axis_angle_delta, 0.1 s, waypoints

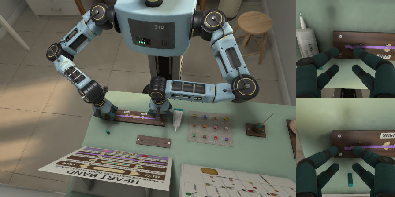R 414 -175 45, 0 0 -100, -10 99 0, 25, tips 18 -21 131, 19 21 131, -19 21 131, -19 -20 131. L 350 76 45, 1 0 -100, 13 -99 0, 25, tips 19 21 131, 19 -20 131, -19 -20 131, -19 20 131. Base. Camera 726 203 862, -46 -22 -86, -26 96 -10

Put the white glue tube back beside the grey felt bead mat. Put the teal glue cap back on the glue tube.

right position: 2.6 1.7 4.0; rotation: 0.00 0.00 1.00 16.6; gripper: 2.5; thumb: 0.0 0.0 0.0; index: 0.0 0.1 0.0; middle: 0.0 0.0 0.0; ring: 0.0 -0.2 0.0
left position: 0.1 1.6 3.0; rotation: -0.01 -0.04 1.00 29.0; gripper: 3.3; thumb: 0.0 0.6 0.0; index: 0.0 -0.6 0.0; middle: 0.0 -0.6 0.0; ring: 0.0 0.6 0.0
base: 0.1 0.0 -0.1
